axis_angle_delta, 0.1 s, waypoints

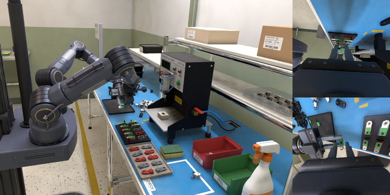R 457 112 120, -1 57 -82, 2 -82 -57, 26. L 457 142 89, 2 -78 -62, 100 2 0, 21. Base. Camera 139 -1120 622, 32 88 -34, 94 -33 5

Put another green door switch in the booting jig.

right position: 0.1 0.3 -0.5; rotation: 0.05 0.38 -0.92 0.7
left position: 0.0 0.1 -0.1; rotation: 0.65 0.57 0.51 0.2; gripper: 0.0
